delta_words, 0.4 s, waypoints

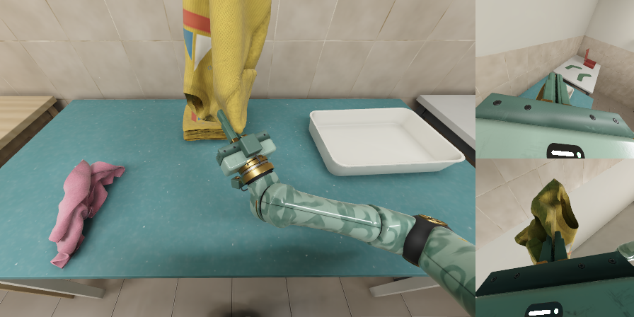R -29 241 334, -47 -39 79, -86 -1 -52, 3. L -30 -176 374, 85 16 50, 50 0 -86, 2. Base. Head 0 49. Camera 491, 0 75 66, 100 0 0

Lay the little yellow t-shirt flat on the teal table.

R left 14 up 27 away 2 tipaway 9 ccw 1 tipright 7 close 3 L left 33 down 22 near 17 tipleft 1 open 1 B500500500 E500500
